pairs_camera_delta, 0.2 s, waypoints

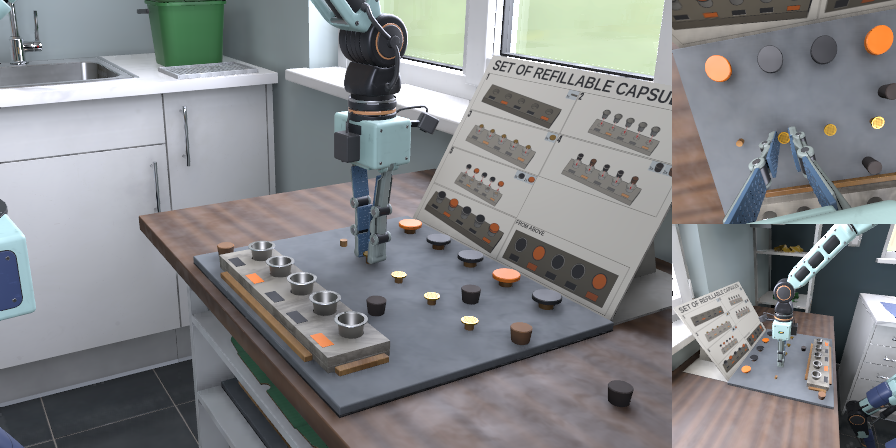R 48 29 1055, 0 94 34, 56 28 -78, 18. Camera 424, 0 -94 -34

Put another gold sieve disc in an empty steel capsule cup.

position x=-3 y=-27 z=-12 grip=-4
